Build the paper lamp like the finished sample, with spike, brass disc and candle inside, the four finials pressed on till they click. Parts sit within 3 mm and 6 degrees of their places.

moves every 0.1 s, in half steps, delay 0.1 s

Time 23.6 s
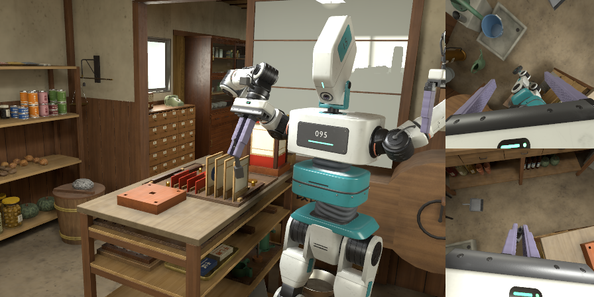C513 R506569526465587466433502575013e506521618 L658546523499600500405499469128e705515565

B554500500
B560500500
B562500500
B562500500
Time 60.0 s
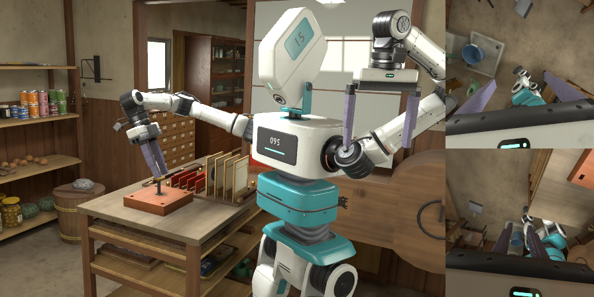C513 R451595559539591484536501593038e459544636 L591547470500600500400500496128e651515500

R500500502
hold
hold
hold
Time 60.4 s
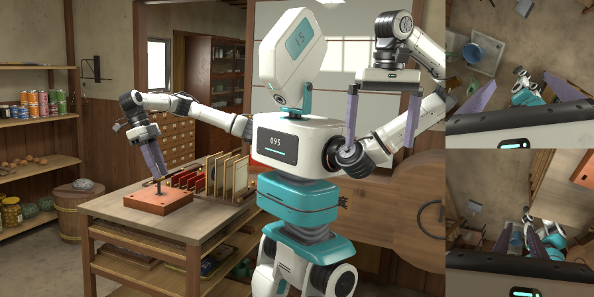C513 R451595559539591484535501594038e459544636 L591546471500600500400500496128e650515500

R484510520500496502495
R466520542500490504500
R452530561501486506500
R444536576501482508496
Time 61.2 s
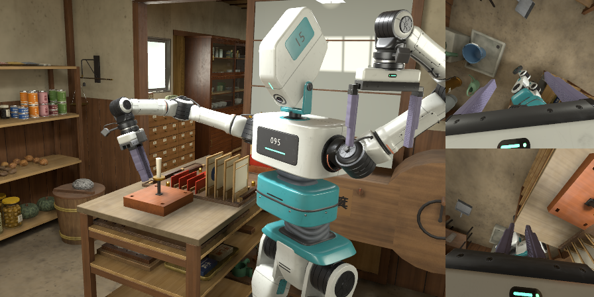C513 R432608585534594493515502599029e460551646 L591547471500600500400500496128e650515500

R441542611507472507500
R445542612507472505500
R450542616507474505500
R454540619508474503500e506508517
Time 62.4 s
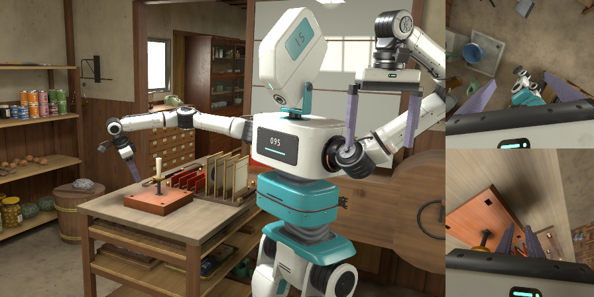C513 R411632665529591531453486587029e465561661 L591546471500600500400500496128e650515500

R527518630514472484500
R533516627514472482500
R537514627514472480500
R543510626514474480500
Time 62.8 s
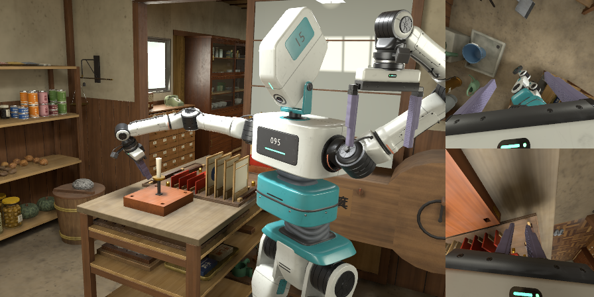C513 R417636694531583546434484573029e470564670 L591547471500600500400500496128e650515500

R547506622514476478500
R548504618512476479500
R545502608512480479500
R544502594510482479500
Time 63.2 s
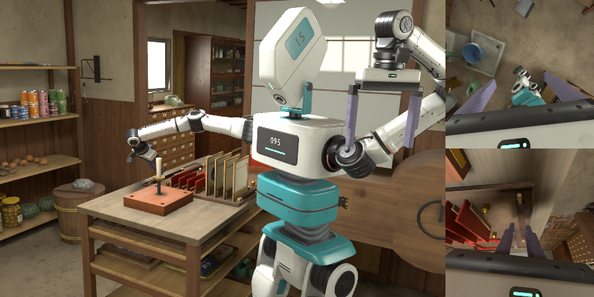C513 R428637721534573559420490559029e477567677 L591546471500600500400500496128e650515500

R540500578510486481500
R535498567509488485500
R528496553507490489500
R520498540505494491500
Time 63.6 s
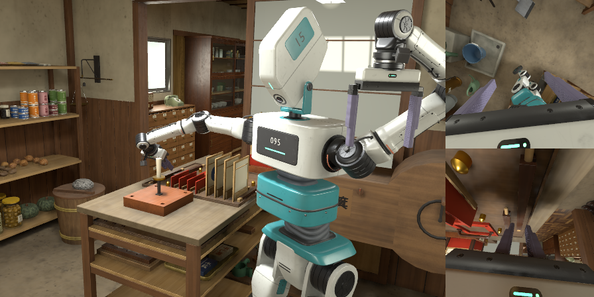C513 R436637737537564568413498550029e481568682 L591546471500600500400500496128e650515500

R510500521
R503500506500500498500
hold
hold
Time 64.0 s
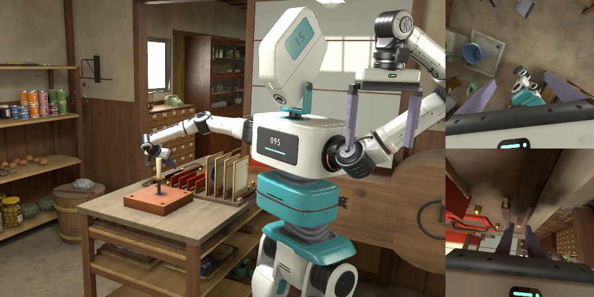C513 R438637741538562569412500548029e481569682 L591546471500600500400500496128e650515500

R500514500
R502530500
R500534500
R500532498
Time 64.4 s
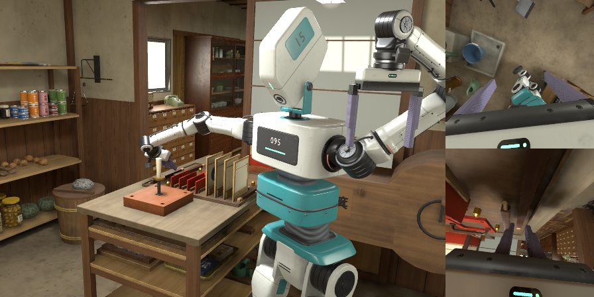C513 R438641741538562569412500548029e479570680 L591546471500600500400500496128e650515500

R500526498
R500520500500498500471
R500510500
hold
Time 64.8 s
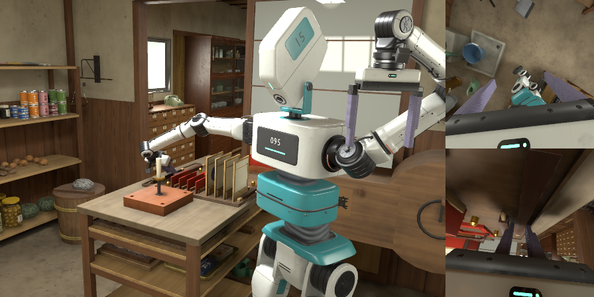C513 R438646741538561570412500547029e478571678 L591546471500600500400500496128e650515500

R500500500
R500498500
R498482498500502502500
R493462495503506506500
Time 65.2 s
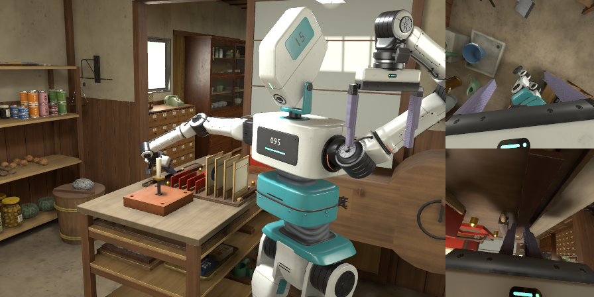C513 R438646741538561569412500548019e478570679 L591546471500600500400500496128e650515500

R482456482506512516500
R473458469511522525500
R463464458515530533500
R457468450518532536500
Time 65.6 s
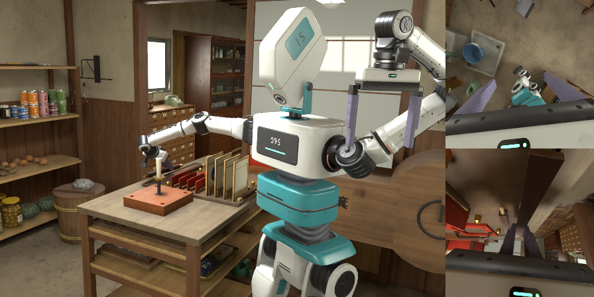C513 R434637736537563568420485558019e478568678 L591546471500600500400500496128e650515500

R458470448518534538500
R460474448516536539500
R460478446516536539500
R460478446516536539500
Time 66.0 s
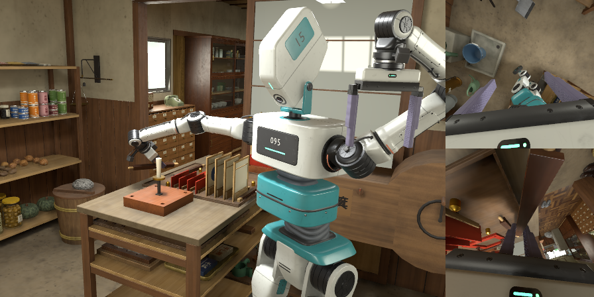C513 R424631725536565567446456572019e472567672 L591546471500600500400500496128e650515500

R462478446516536537500
R464480445516538537500
R464482443516538539500
R466482443516538539500
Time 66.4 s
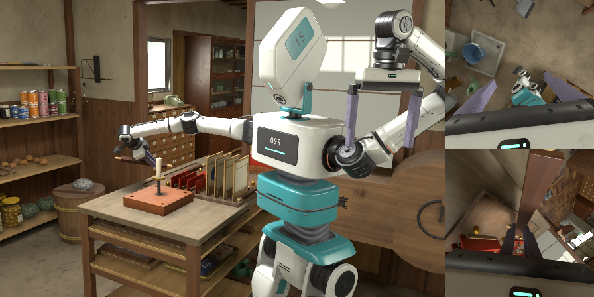C513 R416626712536568564483437576019e465567663 L591546471500600500400500496128e650515500

R468480443516538537500
R472480443516538537500
R474482438516538537500
R477482436516538537500
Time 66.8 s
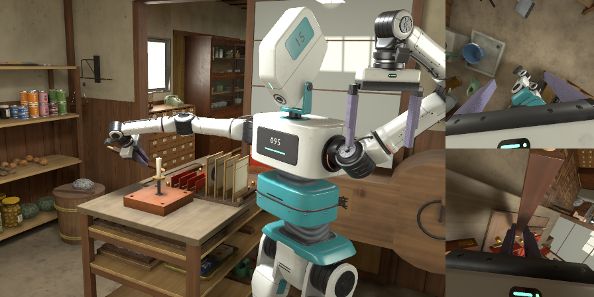C513 R409622700534570563524429567019e460566653 L591546471500600500400500496128e650515500

R485482433516540535500
R491480431516540535500
R495480430516540535500
R497482428514540535500
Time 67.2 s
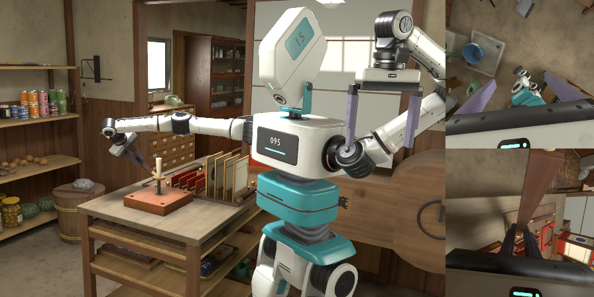C513 R406618685534572561559434546019e458564648 L591546471500600500400500496128e650515500

R499482428514540535500
R498484426514542535500e496482478
R500484426514542535500e491472473
R500482426514542535500e495468472
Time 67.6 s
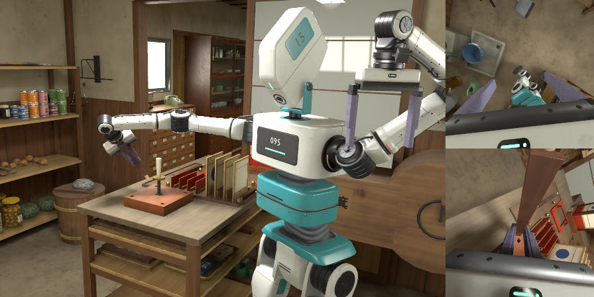C513 R406614669532574559585450517019e457560644 L591547471500600500400500496128e650515500

R502484423513542533500e497470466
R504488423513544533500e496474462
R504490425513542533500e497478466
R505492429511540531500e499478468
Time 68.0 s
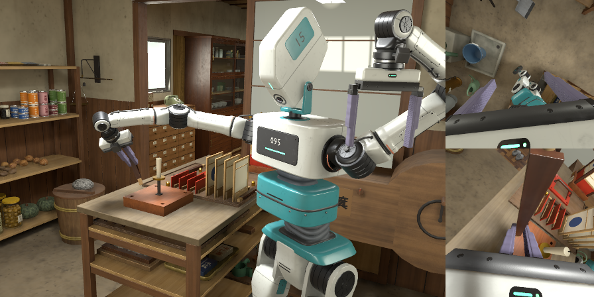C513 R406611652531576556595473484019e456554636 L591547471500600500400500496128e650515500

R506496437509536527500e497484470
R504500445508530523500e495492472
R505506453508526517500e500498476
R504512463505520514500
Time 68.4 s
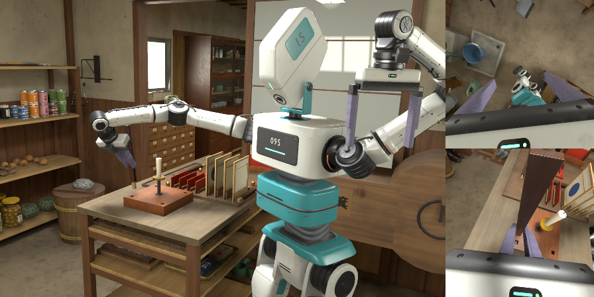C513 R407610639530578554591494459019e456552630 L591546471500600500400500496128e650515500

R504522478503514510500
R501526490
R500516498
R500504500
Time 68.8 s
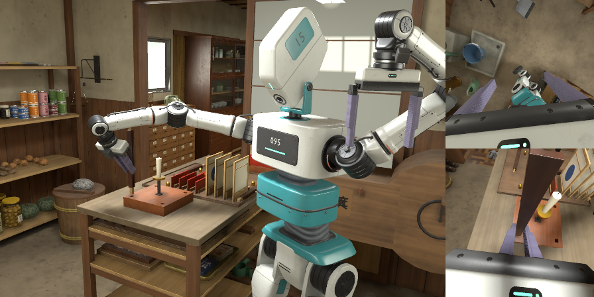C513 R408615634530579554587500451019e456554629 L591546471500600500400500496128e650515500

hold
R500500500
hold
R500502500
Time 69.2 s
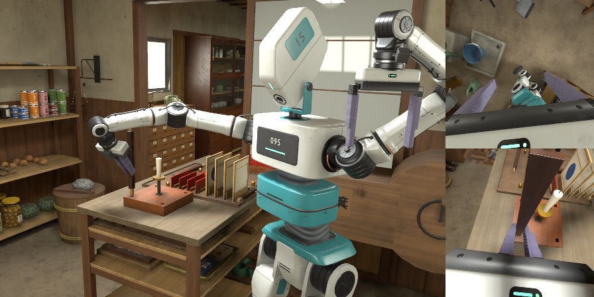C513 R408615634530579553587500451019e456554629 L591546471500600500400500496128e650515500

R502504500
R502508502500500502500
R500510502
R500510500
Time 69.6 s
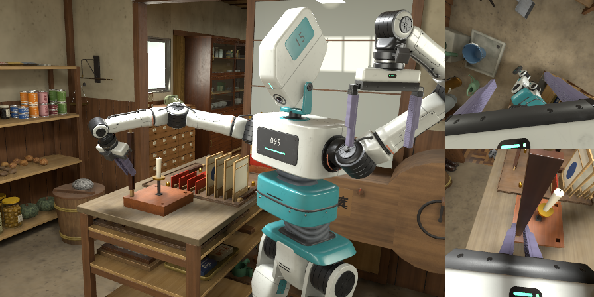C513 R408617634529579553587500451019e456554630 L591546471500600500400500496128e650515500

R500510500
R500510500
R500510500
R500510500
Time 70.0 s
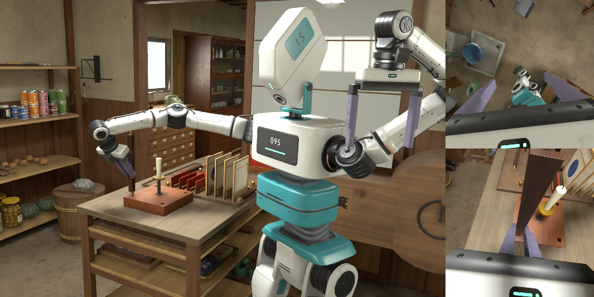C513 R408619634530579553587500451019e456555630 L591546471500600500400500496128e650515500

R500510500
R500510500
R500512500
R500512500
